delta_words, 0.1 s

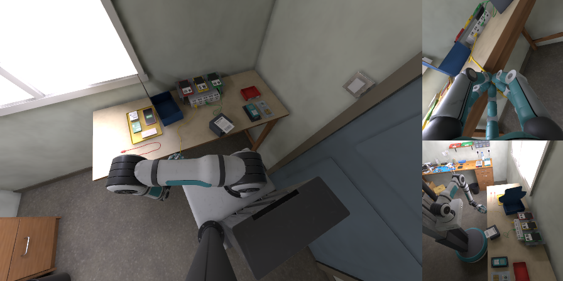R -205 866 339, 27 20 94, -26 96 -13, 12, tips 0 -14 145, 10 -4 144, 9 10 145, -9 11 145, -11 -4 144. Base. Camera 1692, 0 89 46, 100 0 0

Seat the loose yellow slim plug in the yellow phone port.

R open 25t500487502i514496503m507512502r493511502l487496503 B500500500
